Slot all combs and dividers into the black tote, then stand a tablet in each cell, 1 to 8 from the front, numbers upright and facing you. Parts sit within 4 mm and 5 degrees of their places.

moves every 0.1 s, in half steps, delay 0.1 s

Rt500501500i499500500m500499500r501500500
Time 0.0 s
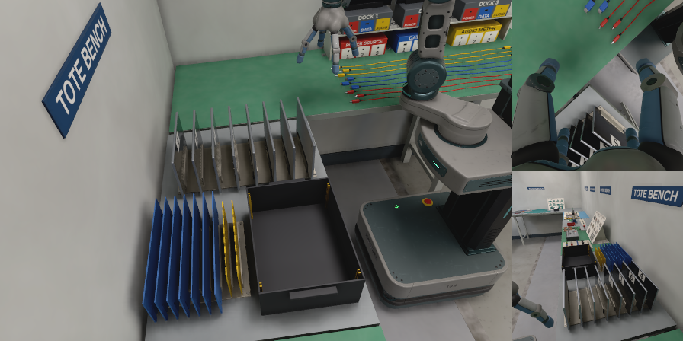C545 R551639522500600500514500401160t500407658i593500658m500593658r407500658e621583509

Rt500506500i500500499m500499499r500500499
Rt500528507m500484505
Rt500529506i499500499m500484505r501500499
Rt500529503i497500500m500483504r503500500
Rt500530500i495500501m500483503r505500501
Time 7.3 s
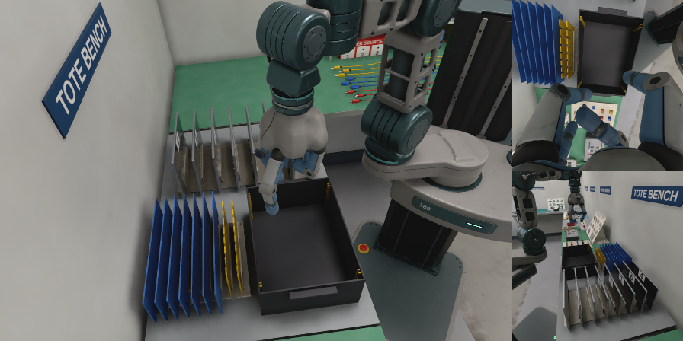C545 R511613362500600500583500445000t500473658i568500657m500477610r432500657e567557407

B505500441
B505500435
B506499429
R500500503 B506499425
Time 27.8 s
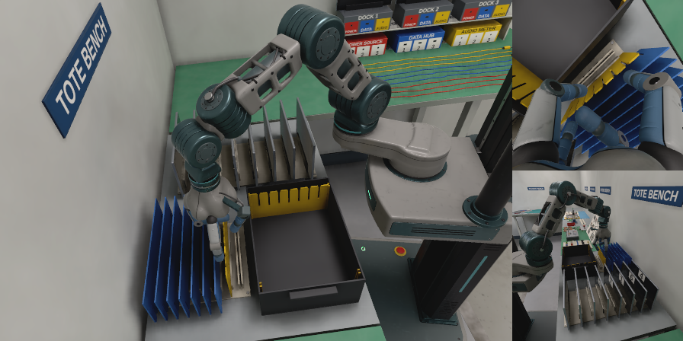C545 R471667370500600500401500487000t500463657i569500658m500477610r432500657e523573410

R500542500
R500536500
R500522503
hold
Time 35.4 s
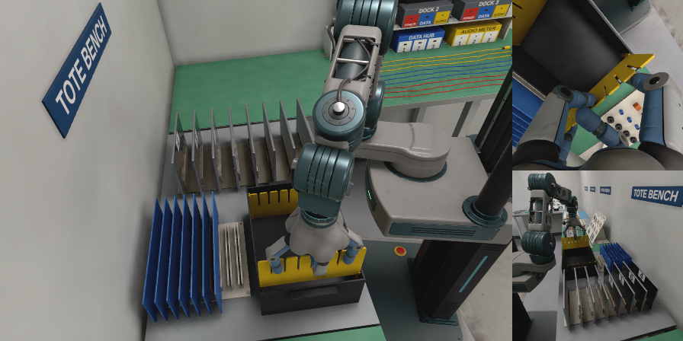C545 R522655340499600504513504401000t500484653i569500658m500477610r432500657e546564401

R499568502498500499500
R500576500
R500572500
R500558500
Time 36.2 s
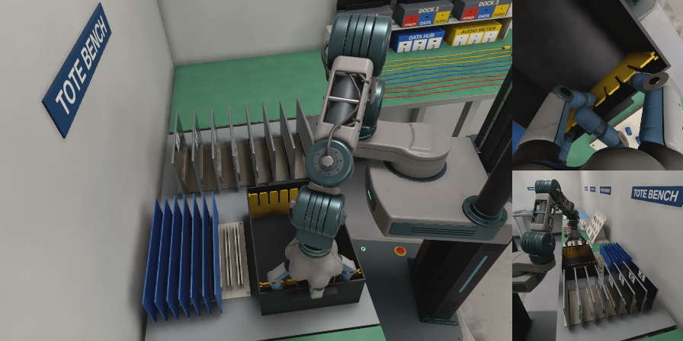C545 R522675340500600503513503401000t500484653i569500658m500477610r432500657e543570394

hold
Rt500490498i499500499r500500501
Rt500491497r501500502
Rt500491497r502500503
Rt500487500i499500499
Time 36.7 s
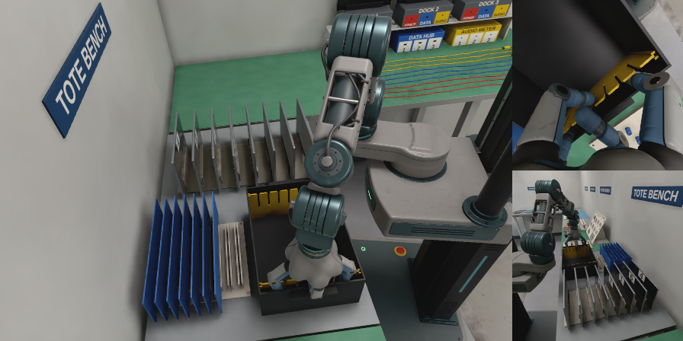C545 R522675340499600503513503401000t500477651i568500657m500477610r431500658e543570394

Rt500492503
Rt500496503r503500500
hold
hold
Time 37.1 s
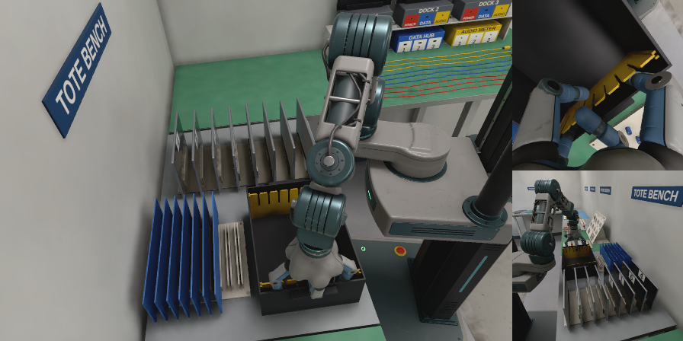C545 R522675340499600503513503401000t500468653i569500656m500477610r432500659e543570394

hold
hold
R500500500495500497500
R501498498491500496500
R500492500
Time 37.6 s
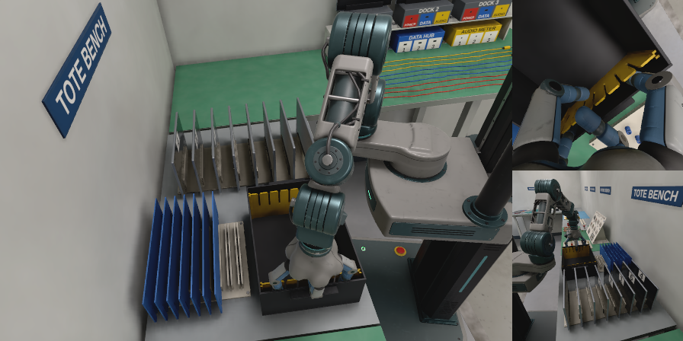C545 R522675340500600499513499401000t500469653i569500656m500477610r433500659e543569396

R500486500
R498478499t500501501i500500502r498500498
R500468500i498500503r496500497
R500460500i497500503r495500497
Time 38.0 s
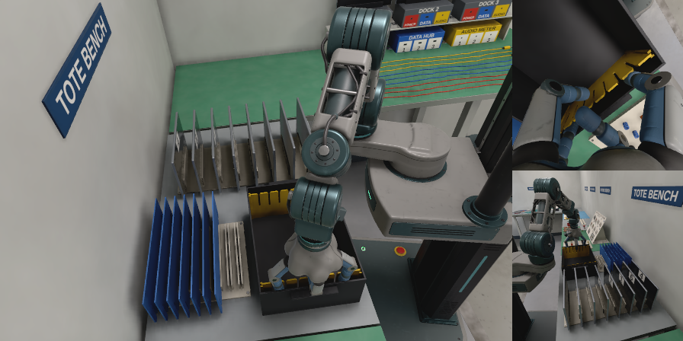C545 R522671340500600499513499401000t500469654i568500658m500477610r433500657e544568398

R501458498i498500502r494500497
R500474500500500500500i501500500r498500500
R500492500t500497501i502500498r501500501
Rt500495502r503500502
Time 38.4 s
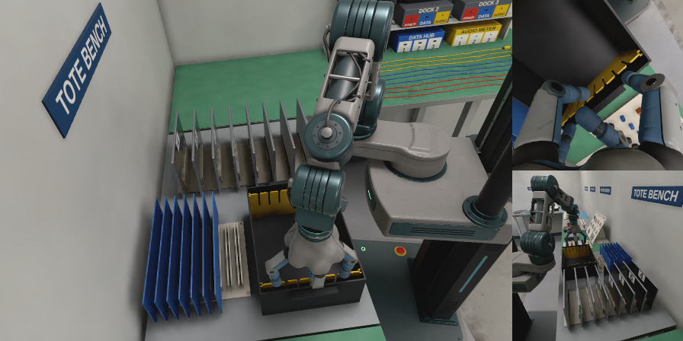C545 R522665340500600499513498401000t500469654i567500659m500477610r429500656e544566400

Rt500495503
Rr502500501
Rt500498501
R492494504499504502500t500510500i488500500m500542547r513500500
R479486512499510502500t500512500
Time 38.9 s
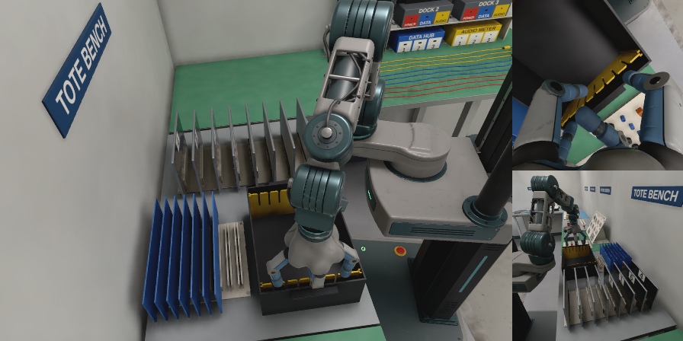C545 R522665340500600499512499401000t500464657i568500657m500477611r432500657e544566401

R461484524499516502500t500512500i488500500m500539539r512500500
R441490534498524503500t500505500i488500500r512500500
R429494541498530506500t500505500i488500500r512500500
R426494543498532506500t500504500i488500500r512500500
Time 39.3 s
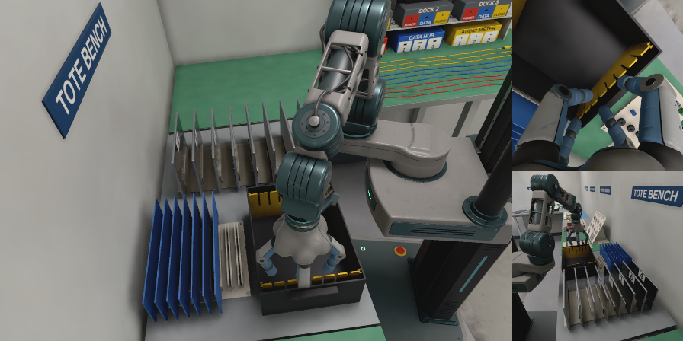C545 R512663345498600497498497400022t500477657i553500658m500518657r447500657e542565405

R426494543498532506500i488500500r512500500
R424494542498532506500i488500500r512500500
R426494543497532505500i488500500r512500500
R426496543497532505500i488500500r512500500
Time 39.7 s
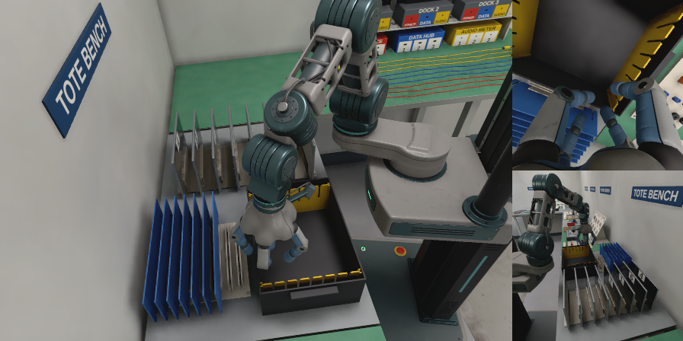C545 R496661354493600497475495403020t500480657i539500658m500519658r461500658e538565409

R424496544498532506500i488500500r512500500
R426496543499532504500i487500500r512500500e475514511
R427496541499532504500i494500500m500499500r506500500
R429498541498530506500t500506498i493500497m500492496r506500497
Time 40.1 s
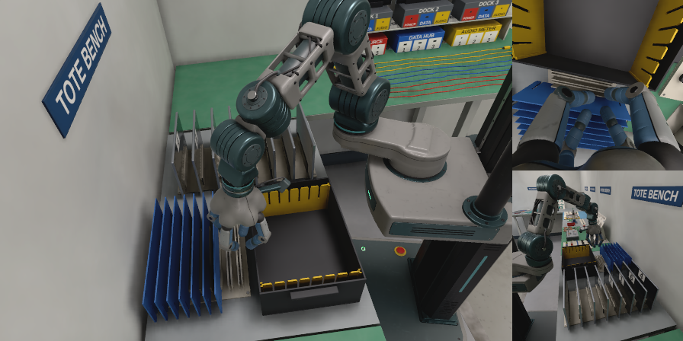C545 R480660363490599497453493412020t500480657i525500658m500519658r475500658e533568412

R440506533498526506500t500500501i496500500m500501500r505500500
R458518522499518504500t500503499i493500498m500495498r506500498
R479530512t500506497i488500495m500491495r512500495
R492536504499502502500t500498500i500500501m500503501r501500501
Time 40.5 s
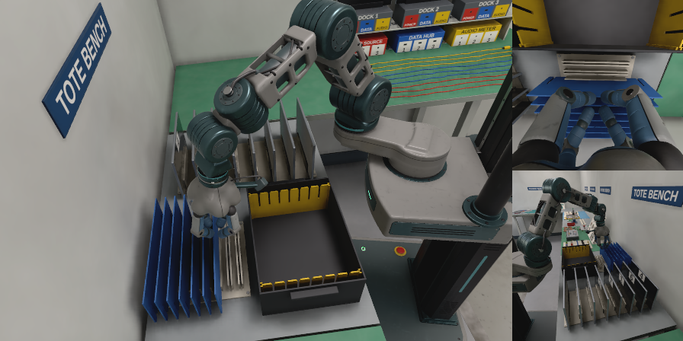C545 R469663370487599498439491421013t500483657i519500656m500516656r480500656e529570412

R497536500
R500534500
R502526501
hold
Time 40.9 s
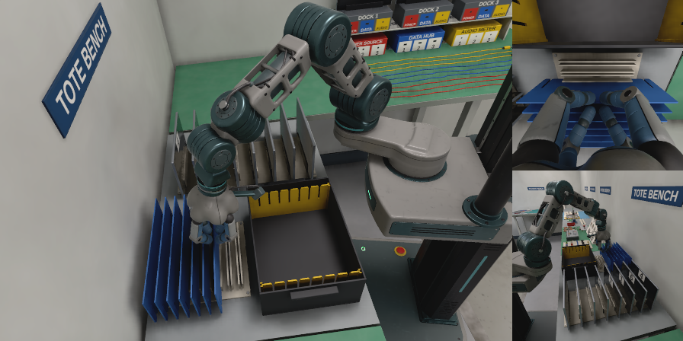C545 R468670370486599498439490421018t500481657i519500657m500518657r481500657e527572411

hold
hold
R498502499t500504500i495500500m500496500r505500500
hold
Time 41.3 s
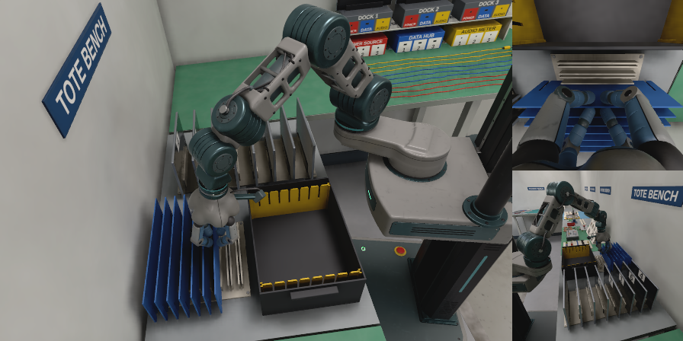C545 R468671370486599498439490421018t500481657i519500658m500519657r481500658e527572411

Rt500504500i494500500m500496500r505500500
Rt500504500i494500500m500496500r505500500
Rt500504500i494500500m500496500r505500500
Rt500505500i499500499m500495500r501500499
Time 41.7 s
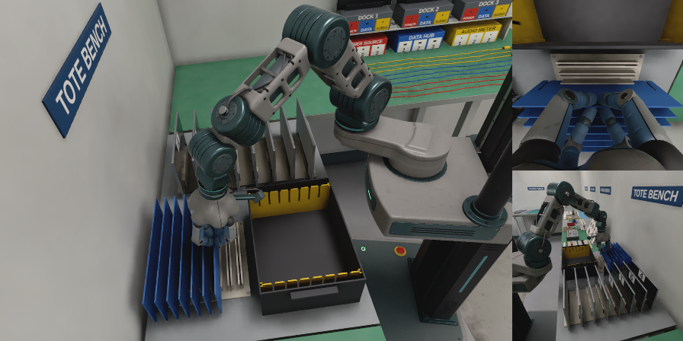C545 R468671370486599498439490421009t500486658i513500659m500514658r486500659e527572411

Rt500502498i494500496m500495497r506500496
R500498500t500506496i488500493m500490494r512500493
R500482500t500508494i483500490m500485490r517500490
R503460500i484500491m500486492r516500491
R514442500500500497500i485500492m500487493r515500492
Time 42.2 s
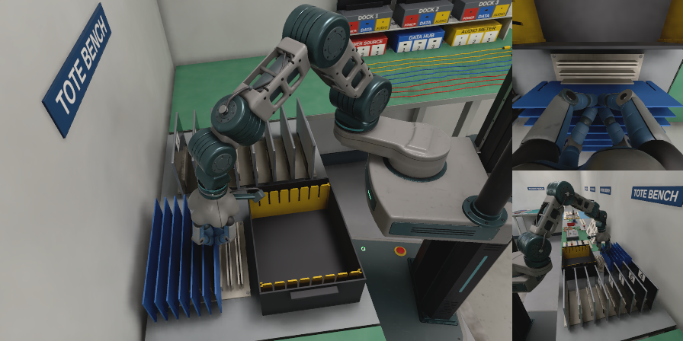C545 R468669370486599498439490421006t500488656i512500657m500512656r488500657e528571412

R528432502502500494500
R539422503503500492500
R547416504502500494500r514500493
R554422504500500493500
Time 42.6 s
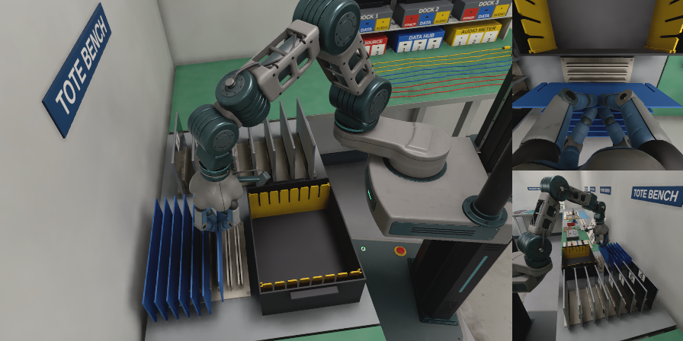C545 R474654370490599499439492421006t500488656i512500657m500512656r488500657e535565416

R564436504500500493500
R577466503502500494500
R585492504502500494500
R574504503502500494500
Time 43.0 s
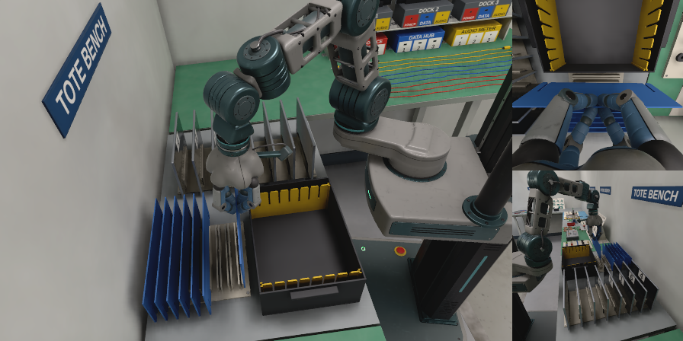C545 R489643371493600499439495421006t500488656i512500657m500512656r488500657e544560422

R552506503
R527506500
R510502500500500497500
hold
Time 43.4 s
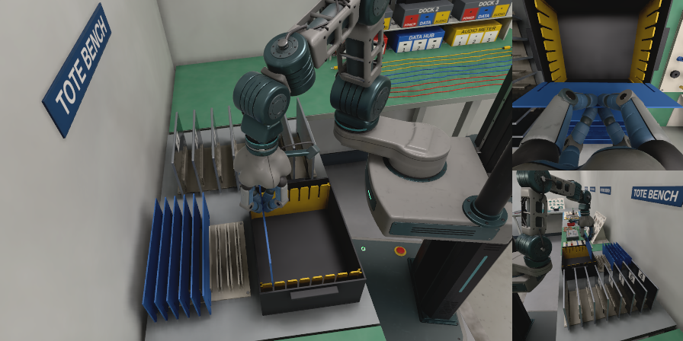C545 R498644371495600499439496421006t500488656i512500657m500512656r488500657e547559424

hold
R497514500499498502500
R497530500498496503500
R499544502498496503500
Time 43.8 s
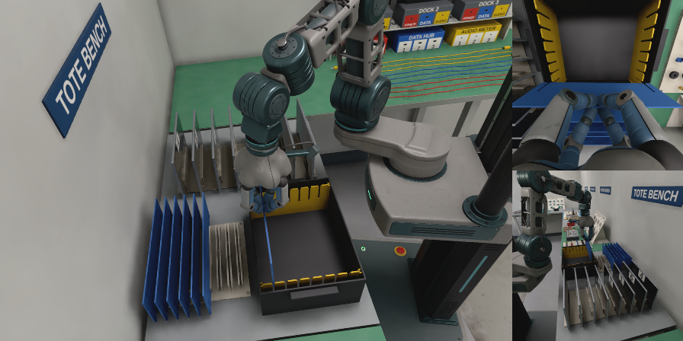C545 R498646371495600499439496421006t500488656i512500657m500512656r488500657e547560424

R500552500
R501566498
R501576498e481518482
R500574500e482524484
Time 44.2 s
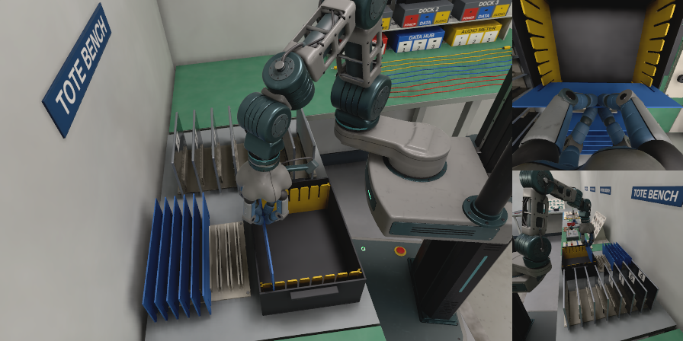C545 R498658371494600498441495420006t500488656i512500657m500512656r488500657e544562421

R500564503e483518483
R500544500
R501528498
hold
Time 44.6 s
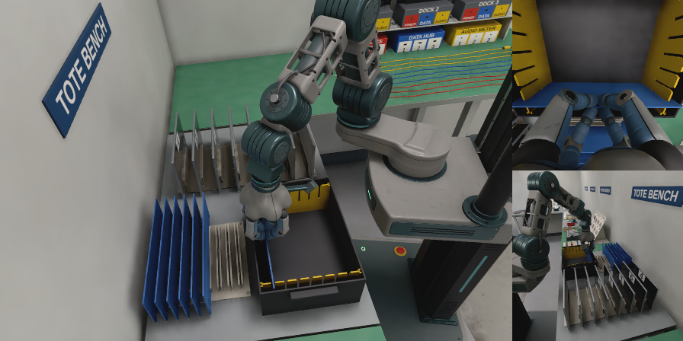C545 R498671371494600498441495420006t500488656i512500657m500512656r488500657e541565417

R500502503
hold
hold
R500500500t500503498i492500496m500493496r507500496
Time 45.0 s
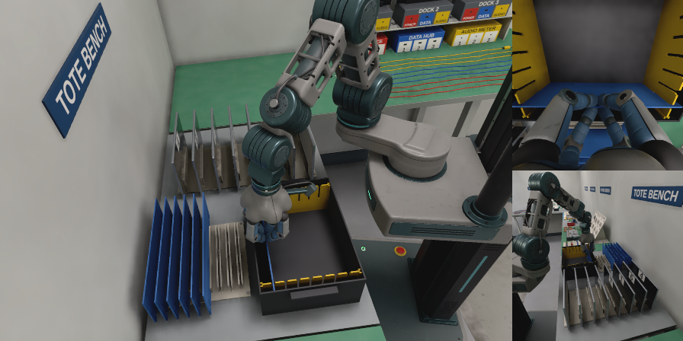C545 R498672372494600498441494420006t500488656i512500657m500512656r488500657e541565417

R500502500t500501500i501500500m500500501r501500500
Rt500498500i502500500m500502500r498500500
Rt500496500i504500500m500504500r496500500
Rm500504499
R498496499r497500500
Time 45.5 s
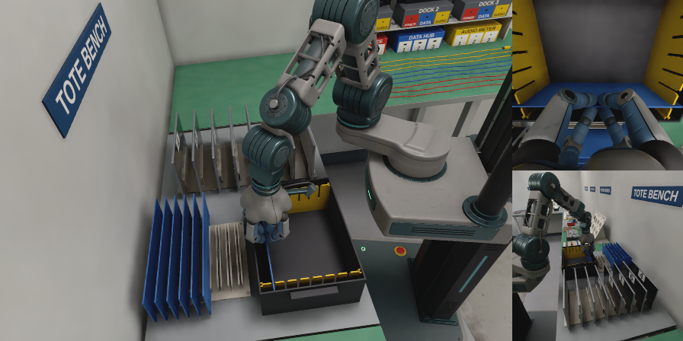C545 R498672371494600498441494420012t500484656i515500657m500515657r485500657e540565417

R498474499i503500500r497500500
R493454500t500499501i503500500m500502501r497500500
R474454499499500502500t500498501
R448466497500502503500
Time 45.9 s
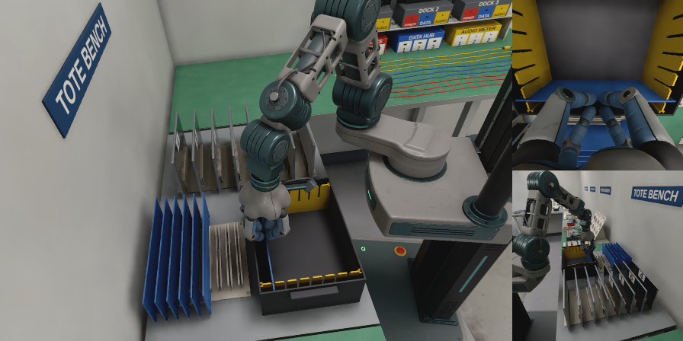C545 R497665371494600497441494420016t500482657i518500657m500518657r482500657e542563419

R420480495501502506500i501500500
R401486494501502506500m500501500r499500500
R394490494500502507500t500499500
R397492493500502507500
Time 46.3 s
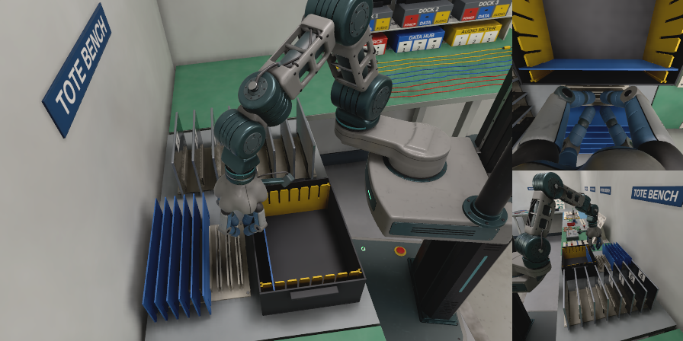C545 R479661370490600498440492421019t500481657i519500657m500519657r481500657e533567415

R416502494500502507500
R436516496501502506500
R464530499
R486538500500500503500
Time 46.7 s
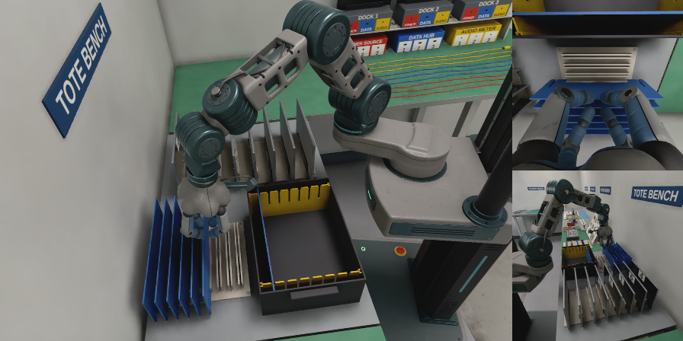C545 R463663369487599498439491421020t500480657i519500657m500519657r480500657e524572410

R498540499
R500536500
R500522500
hold
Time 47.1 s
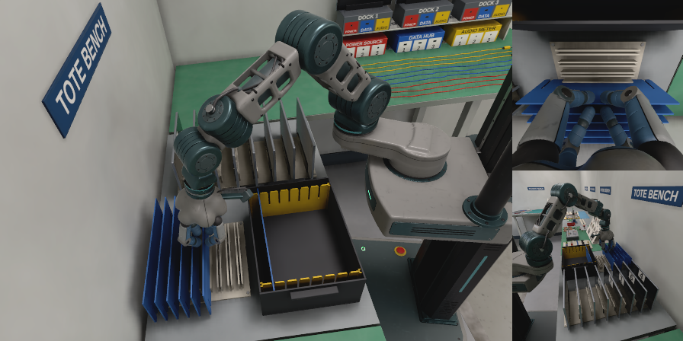C545 R461671369486599499439490421020t500480657i519500657m500519657r480500657e523574408

hold
hold
R500502500t500504500i495500500m500496500r504500500
hold
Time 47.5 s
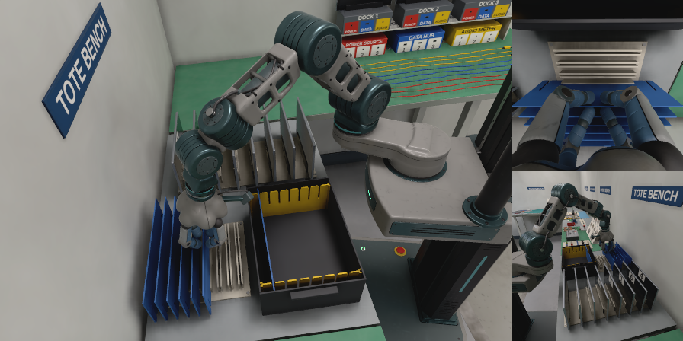C545 R462671369486599498439490421020t500480657i519500657m500519657r480500657e523574408

R502502501t500504500i495500500m500495500r504500500
Rt500505500i495500500m500495500r505500500
R500500500i495500500m500495500
Rt500505500i499500500m500499500r505500500
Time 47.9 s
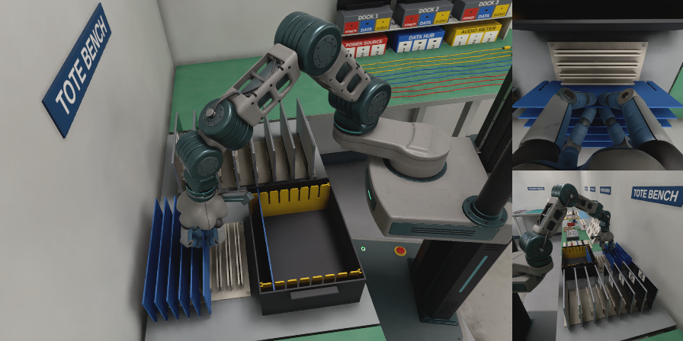C545 R462671369486599498439490421010t500486657i514500658m500515658r485500658e523574408

Rt500502499i496500498m500496498r504500498
R500498500t500505496i490500494m500490494r509500494
R500482500t500508494i484500491m500484491r514500491
R503460500r514500491
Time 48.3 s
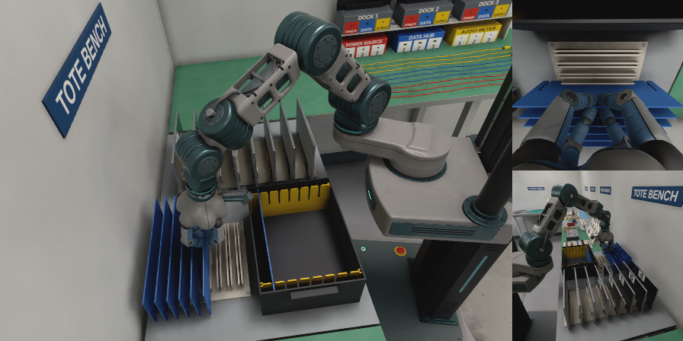C545 R462671369486599498439490421007t500487657i512500657m500513657r487500657e523574409

R515444503500500497500t500508496r513500493
R528434502501500496500
R545428505502500494500
R561426504500500493500
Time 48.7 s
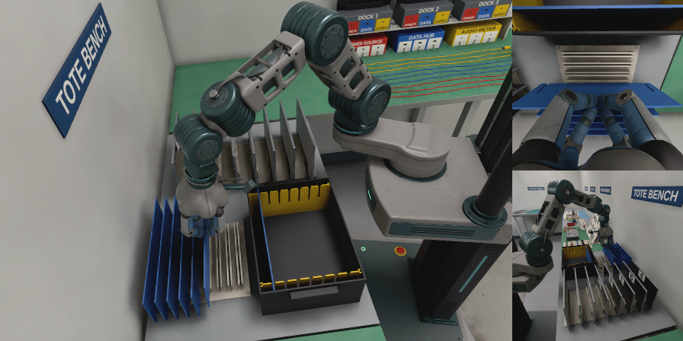C545 R466659370488599498439491421005t500488656i512500657m500512657r488500656e529568412

R567426506500500493500
R571432506502498494500
R581454506502500494500
R591478506502500494500
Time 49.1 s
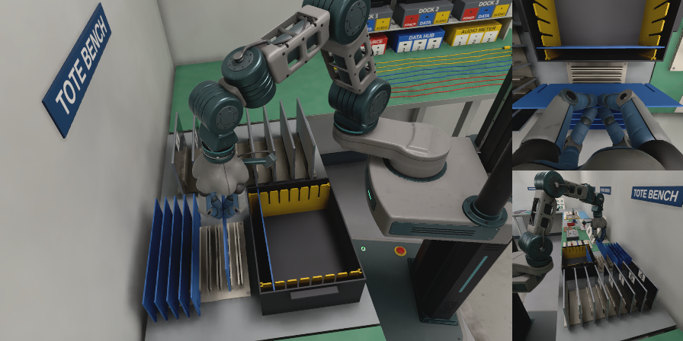C545 R480644371492600499439494421005t500488656i512500657m500512657r488500656e540562419

R596496507
R591506506501500496500
R574508503501500496500
R549506503501500496500
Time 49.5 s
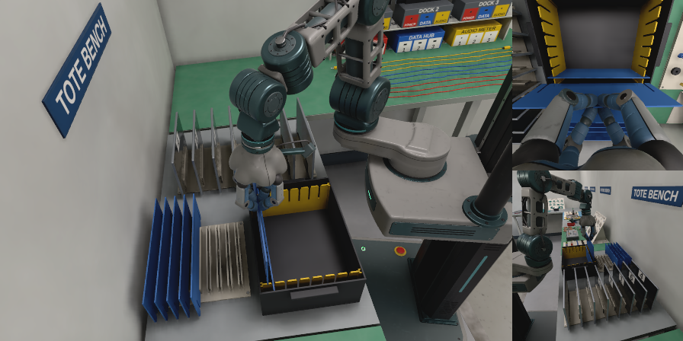C545 R500643372494600499439496421005t500488656i512500657m500512657r488500656e549558426

R526504501
hold
hold
hold
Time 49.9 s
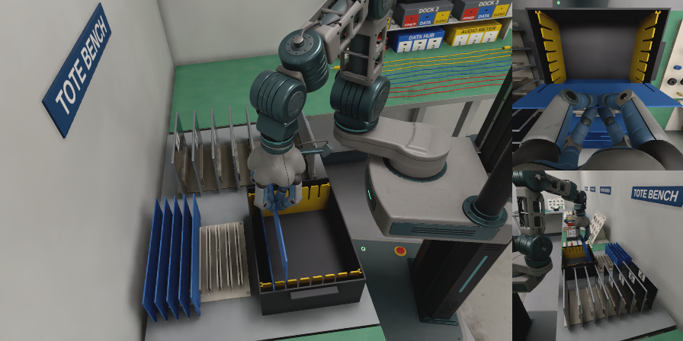C545 R505644372495600499439497421005t500488656i512500657m500512657r488500656e551558427

hold
R500514500496500499500
R500530500
R499544502496500499500
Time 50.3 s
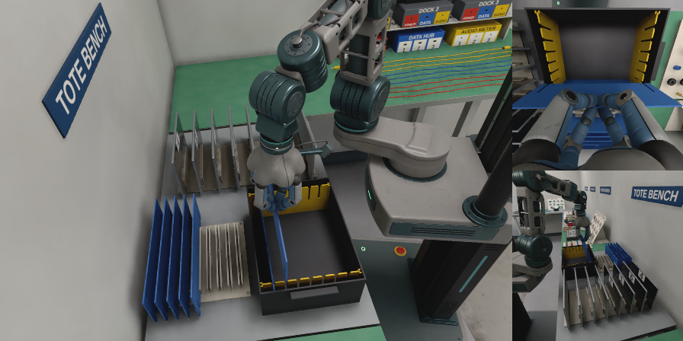C545 R505646372496600498439496421005t500488656i512500657m500512657r488500656e550558427

R500552500
R501568506500500500500e483514486
R500582514e480518483
R500596514
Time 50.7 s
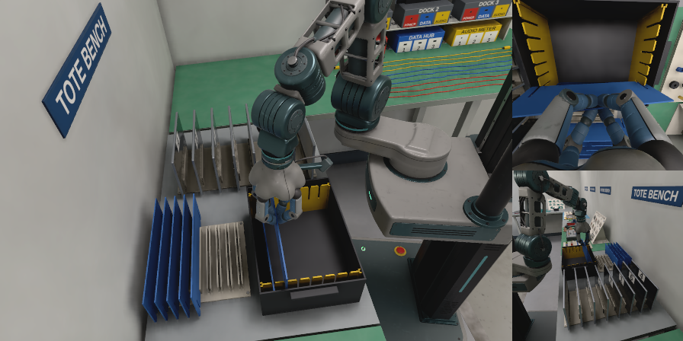C545 R505655371495600496440493421004t500489655i511500656m500512656r489500656e548560424

R499598512
R500576507
R500556507
R498542506
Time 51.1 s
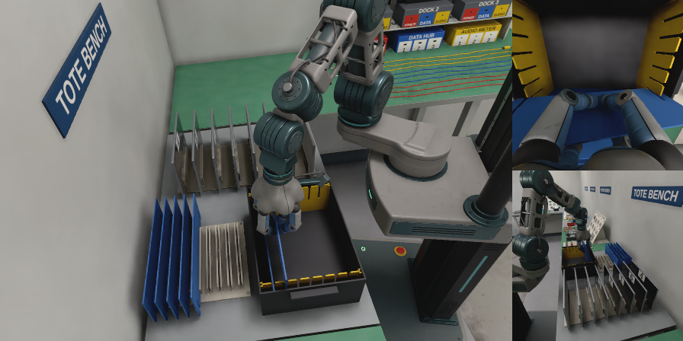C545 R505667372495600496439493421004t500489655i511500656m500512656r489500656e545562421

R499536504
hold
hold
R499524504
R499516502501500498500
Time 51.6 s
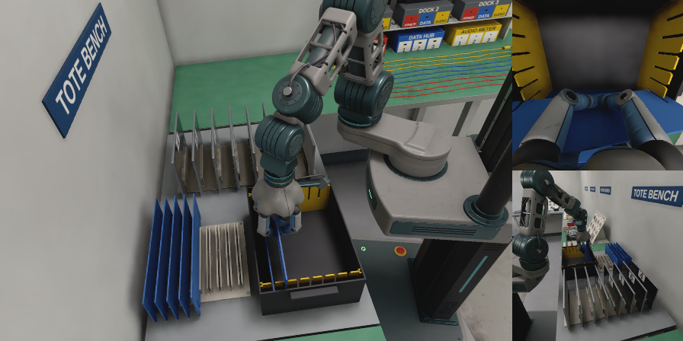C545 R505667372495600495439493421004t500489655i511500656m500512656r489500655e545562421

R499508502
R500502500500500500500
R500500500
hold
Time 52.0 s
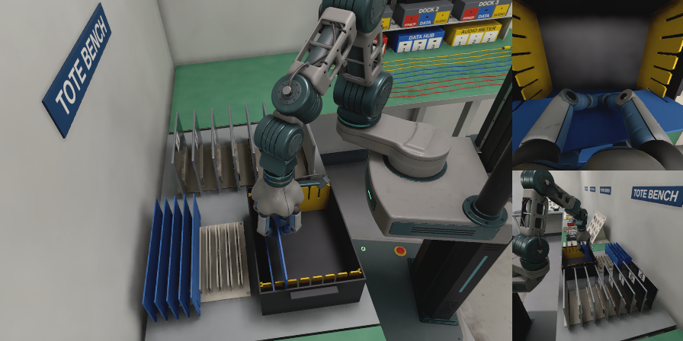C545 R505667372495600495439493421004t500489656i511500656m500512656r488500656e545562422

hold
R500504500t500505497i491500495m500491495r509500495
Rt500501500i497500499m500497499r503500499
Rt500499500i501500500m500501500r499500500
R500502500t500496500i504500500m500504500r496500500
R500486497506500502500t500495500i505500500m500505500r495500500
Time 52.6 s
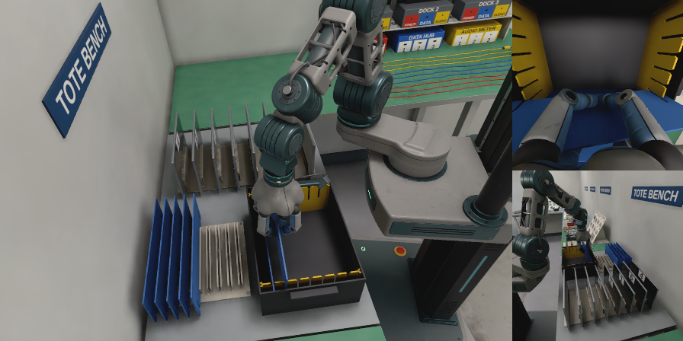C545 R505667372495600495439493421008t500487656i513500657m500514657r486500656e545562422

R500464493513500502500
R500450490518500503500
R500448490519502501500t500498500i503500500m500502500r498500500
R501452491519502501500t500497501i503500501m500502501r498500501
